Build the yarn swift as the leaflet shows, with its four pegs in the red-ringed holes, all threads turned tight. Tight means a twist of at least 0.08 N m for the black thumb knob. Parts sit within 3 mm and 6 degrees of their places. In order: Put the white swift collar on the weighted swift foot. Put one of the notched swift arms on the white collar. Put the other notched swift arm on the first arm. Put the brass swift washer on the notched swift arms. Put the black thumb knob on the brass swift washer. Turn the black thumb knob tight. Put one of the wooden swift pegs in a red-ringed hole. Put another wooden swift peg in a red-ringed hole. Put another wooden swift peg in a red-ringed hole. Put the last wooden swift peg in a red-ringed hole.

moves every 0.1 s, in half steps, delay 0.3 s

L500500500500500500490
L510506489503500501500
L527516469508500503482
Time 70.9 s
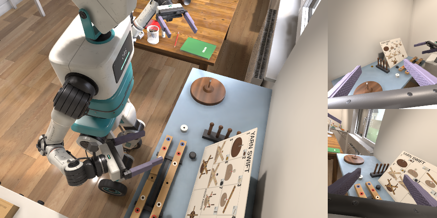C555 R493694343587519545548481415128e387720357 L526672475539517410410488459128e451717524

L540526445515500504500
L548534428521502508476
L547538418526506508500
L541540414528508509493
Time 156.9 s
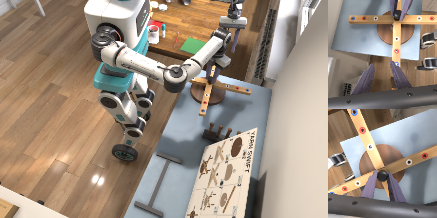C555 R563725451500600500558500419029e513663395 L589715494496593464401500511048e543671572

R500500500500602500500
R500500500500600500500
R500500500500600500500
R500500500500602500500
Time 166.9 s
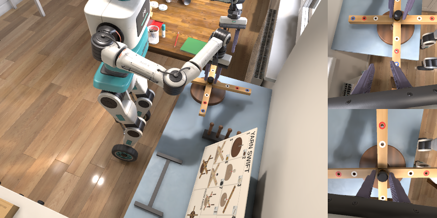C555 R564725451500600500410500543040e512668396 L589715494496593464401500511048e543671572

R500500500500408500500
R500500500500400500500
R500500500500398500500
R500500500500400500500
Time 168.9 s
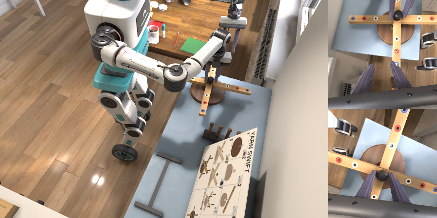C555 R563725451500600501600500497040e513661395 L589715494496593464401500511048e543671572

R500500500500398500500
R500500500500398500500
R500500500500398500500
R500500500499400498500
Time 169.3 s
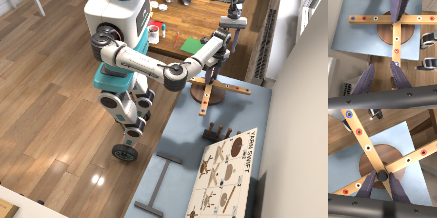C555 R563725451500600501574500567040e513660395 L589715494496593464401500511048e543671572

R500500500499402498500
R500500500500416500500
R500500500500436500500
R500500500500464500500
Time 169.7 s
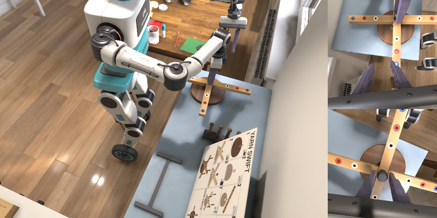C555 R563725451500600500506500600040e513659395 L589715494496593464401500511048e543671572

hold
hold
R500500500500500500485
hold
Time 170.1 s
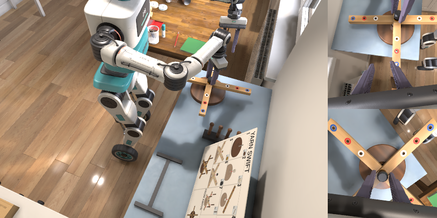C555 R563725451500600500466500594040e513659395 L589715494496593464401500511048e543671572

hold
hold
R502500499
hold
R502500499500506500494
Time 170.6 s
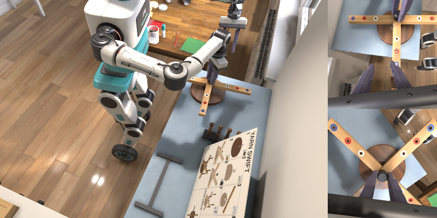C555 R563725451500600500466500594029e513659395 L589715494496593464401500511048e543671572

R502500499500526500500
R502500499500552500500
R502500499500576500500
R502500499500594500500
R502500499500602500500
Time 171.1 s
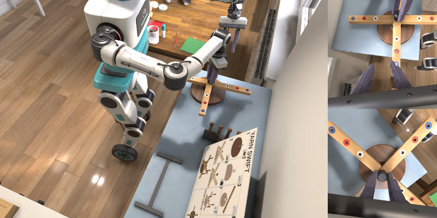C555 R563725451500600500474500597029e513659395 L589715494496593464401500511048e543671572

R502500499500602500500
R502500499500602500500
R502500499500602500500
R502500499500602500500
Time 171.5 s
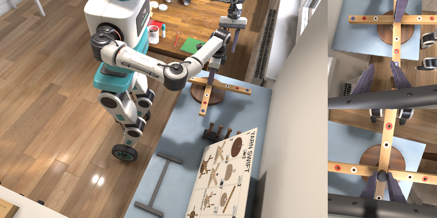C555 R563725451500600500539500592029e513660395 L589715494496593464401500511048e543671572

R502500499500602500500
R502500499500602500500
R502500499500602500500
R502500499500602500500
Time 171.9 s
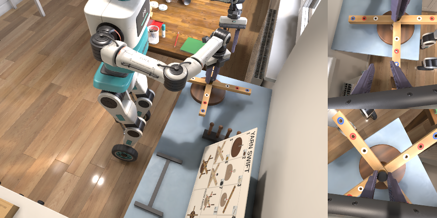C555 R563725451500600500592500538029e513660395 L589715494496593464401500511048e543671572

R502500499500602500500
R502500499500600500500
R502500499500600500500
R502500499500602500500
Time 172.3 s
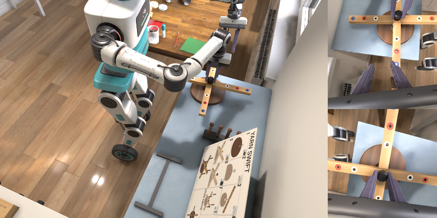C555 R563726451500600500593500462029e513661395 L589715494496593464401500511048e543671572

R500500500500602500500
R500500500500600500500
R500500500501600502500
R500500500501602502500
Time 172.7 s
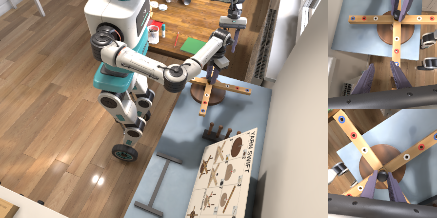C555 R563726451500600500540500408029e513662395 L589715494496593464401500511048e543671572

R500500500500602500500
R500500500500600500500
R500500500500600500500
R500500500500602500500
